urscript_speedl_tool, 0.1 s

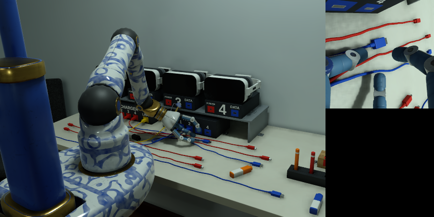R 96 574 1294, 81 57 -15, 13 -42 -90, 37, tips 0 -26 147, 23 13 147, -23 13 147. Base. Camera 612, -2 33 94, 100 6 0

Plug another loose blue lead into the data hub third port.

speedl(in_tool([0.067, 0.017, 0.078, -0.04, -0.07, -0.09]), a=5)
rq_move(208)
set_thumb([0.000, 0.040, -0.020])
set_index([-0.050, -0.020, -0.020])
set_middle([0.050, -0.020, -0.020])
set_base([0.000, 0.000, 0.00])
